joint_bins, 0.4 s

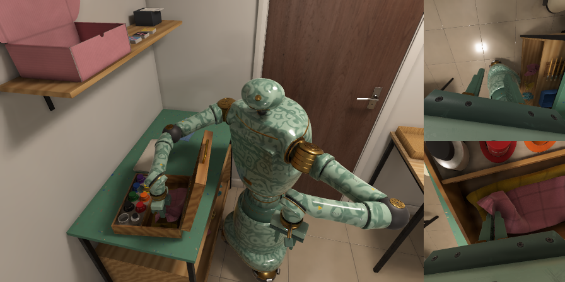R joints 94 14 -88 67 -130 104 62, 600 -75 844, 1 1 -100, -66 -75 -1, 5. L joints 120 90 -99 136 137 -119 107, 344 369 947, 0 0 -100, 37 -93 0, 41. Torso joints 239. Base. Camera 816 607 1750, -47 -65 -60, -80 60 -2

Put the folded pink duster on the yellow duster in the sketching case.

126 123 128 120 128 125 126 8 128 128 128 128 128 128 128 96 128 128 128 128
